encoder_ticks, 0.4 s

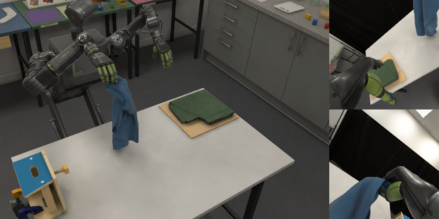R joints 103 24 -59 101 44 -96 58, 548 -60 447, 52 4 -85, 85 5 52, 6, tips 18 40 122, 22 63 126, 4 59 125, -13 54 122, -27 57 109. L joints 60 118 -28 136 107 -71 31, 287 364 282, 0 0 -100, -100 0 0, 96, tips 15 12 123, 21 -106 124, 4 -106 125, -13 -107 122, -28 -104 102. Torso joints 319. Base. Camera 1728 -628 1315, -64 46 -62, 56 83 5
3225,2318,1379,3193,2546,955,2710,6,18,40,122,22,63,126,4,59,125,-13,54,122,-27,57,109,2734,3385,1729,3595,3262,1242,2401,96,15,12,123,21,-106,124,4,-106,125,-13,-107,122,-28,-104,102,319,0,0,2048

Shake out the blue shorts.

3294,2302,1413,3148,2560,979,2663,0,19,65,110,20,43,119,4,52,122,-13,54,122,-27,57,109,2735,3385,1728,3596,3261,1243,2401,96,15,12,123,21,-106,124,4,-106,125,-13,-107,122,-28,-104,102,319,0,0,2048
